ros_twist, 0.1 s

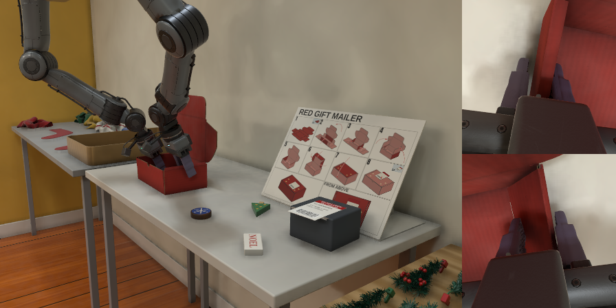R 361 -108 63, 37 -3 -93, -6 -100 1, 38. L 367 104 23, 42 -1 -91, -3 -100 0, 26. Base. Camera -268 -1239 392, 56 80 -21, 82 -58 0

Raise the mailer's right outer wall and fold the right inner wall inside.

right_twist: {linear: {x: 0.002, y: -0.046, z: -0.062}, angular: {x: 0.01, y: -0.19, z: 0.06}}
right_gripper: {position: 0.014}
left_twist: {linear: {x: 0.000, y: 0.000, z: 0.000}, angular: {x: 0.00, y: 0.00, z: 0.00}}
left_gripper: {position: 0.026}
cmd_vel: {linear: {x: 0.000, y: 0.000}, angular: {z: 0.00}}
